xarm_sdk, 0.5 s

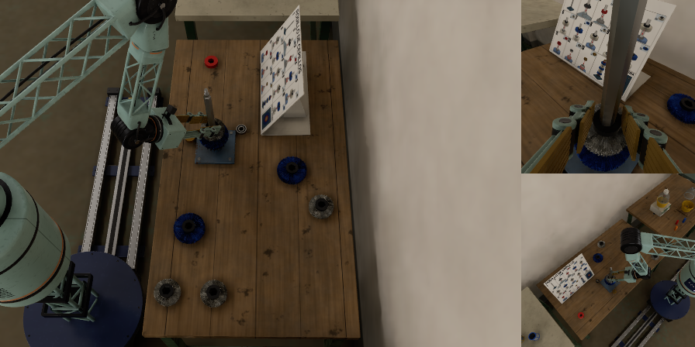R 502 -556 166, 47 -65 -60, -81 -58 0, 44. Base. Camera -522 -760 1712, 47 1 -88, 1 -100 -1
arm.set_servo_cartesian([502.2, -556.0, 166.5, -180.0, -53.4, -54.4])
arm.set_gripper_position(215)
base.move(0.0, 0.0, 0.0)

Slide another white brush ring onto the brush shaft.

arm.set_servo_cartesian([502.3, -556.0, 163.1, -180.0, -52.9, -54.4])
arm.set_gripper_position(298)
